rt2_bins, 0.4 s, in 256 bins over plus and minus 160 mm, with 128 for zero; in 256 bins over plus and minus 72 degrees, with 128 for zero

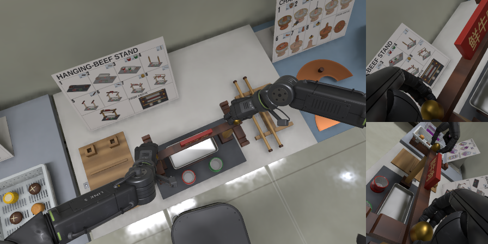R 515 -139 264, 0 -1 -100, 9 100 -1, 21, tips 12 22 104, 20 57 105, 4 56 105, -8 34 50, -18 33 44. L 463 157 263, -2 1 -100, -98 21 2, 22, tips 12 -21 104, 20 -56 105, 5 -56 105, -8 -34 49, -18 -33 45. Base. Camera 329 95 1047, 27 -7 -96, -25 -97 0

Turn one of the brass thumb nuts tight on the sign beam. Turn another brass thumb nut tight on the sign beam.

0 128 128 128 128 128 78 234 128 128 128 128 128 128 128 128 128 128 129 127 128 129 127 128 128 128 127 128 71 234 128 131 129 128 128 129 128 127 129 128 127 126 128 127 127 128 128 128
